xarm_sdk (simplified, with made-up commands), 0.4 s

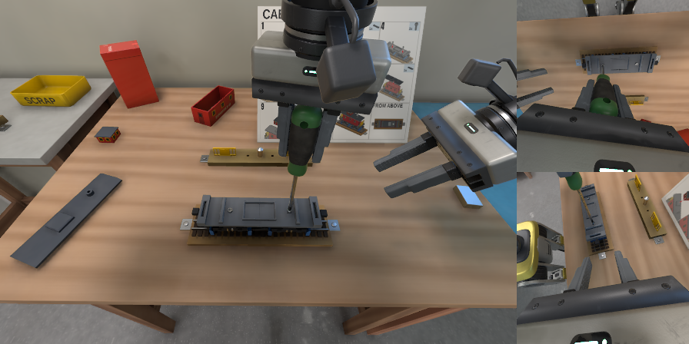R 339 -202 132, 3 71 -71, 100 -5 0, 43. L 327 -55 202, 1 -1 -100, 28 96 -1, 32. Base. Head 0 48. Camera 119 0 387, 67 0 -74, 0 -100 0
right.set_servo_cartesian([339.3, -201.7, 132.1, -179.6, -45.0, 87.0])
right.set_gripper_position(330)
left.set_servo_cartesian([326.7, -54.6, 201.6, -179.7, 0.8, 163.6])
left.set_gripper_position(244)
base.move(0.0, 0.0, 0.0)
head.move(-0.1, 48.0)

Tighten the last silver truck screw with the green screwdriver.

right.set_servo_cartesian([339.8, -201.4, 132.0, -179.6, -45.0, 87.0])
left.set_servo_cartesian([326.4, -54.4, 198.6, -180.4, 0.4, 116.9])
left.set_gripper_position(169)
base.move(-0.1, 0.0, 0.0)
